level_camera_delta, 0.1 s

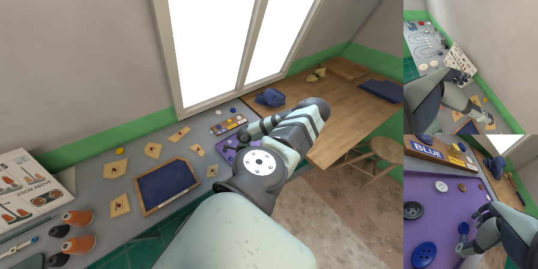R 231 690 373, 0 100 0, 59 0 80, 27, tips 13 13 91, 13 67 92, 5 37 62, -8 34 55. L -399 81 98, 7 56 82, 89 -40 20, 81, tips 13 10 103, 18 -89 104, 3 -89 105, -11 -90 102. Base. Head -50 54. Camera 706, 0 81 59, 100 0 0

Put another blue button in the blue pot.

R500505500500500500498t500502500i500498500m500500500r500500500 L500500500500500500500 B500500500
